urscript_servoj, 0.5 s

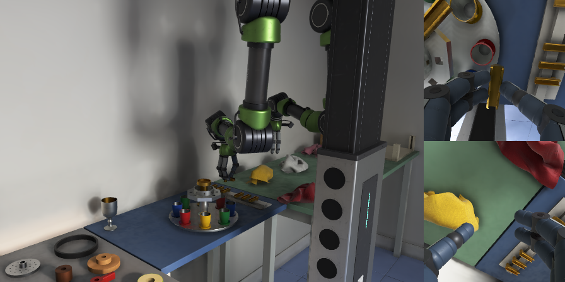R joints 21 -15 118 -20 -67 -150, 389 -377 1003, 0 0 -100, -65 76 0, 47, tips 0 -33 146, 12 31 147, -12 31 147. L joints -32 -1 95 34 -76 118, 390 -42 944, -3 4 -100, -3 -100 -4, 10, tips 0 14 145, 12 -12 146, -12 -13 146. Torso joints 819. Base. Camera -530 1118 1410, 64 -74 -21, -75 -66 1
servoj([0.3678, -0.2637, 2.0538, -0.3412, -1.1759, -2.6112]) # right
rq_move(160) # right
set_thumb([0.000, -0.033, 0.146]) # right
set_index([0.012, 0.031, 0.147]) # right
set_middle([-0.012, 0.031, 0.147]) # right
servoj([-0.5613, -0.0177, 1.6532, 0.5913, -1.3275, 2.0635]) # left
rq_move(235) # left
set_thumb([0.000, 0.014, 0.145]) # left
set_index([0.012, -0.012, 0.146]) # left
set_middle([-0.012, -0.013, 0.146]) # left
set_torso([0.819])
set_base([0.000, 0.000, 0.0000])

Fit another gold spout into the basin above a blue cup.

servoj([0.3666, -0.2617, 2.0514, -0.3426, -1.1762, -2.6102]) # right
rq_move(159) # right
set_index([0.012, 0.032, 0.147]) # right
servoj([-0.5298, -0.2639, 1.8860, 0.2108, -1.0187, 2.7695]) # left
rq_move(255) # left
set_thumb([0.000, 0.004, 0.141]) # left
set_index([0.012, -0.004, 0.143]) # left
set_middle([-0.012, -0.005, 0.143]) # left
set_base([0.000, 0.000, 0.0001])
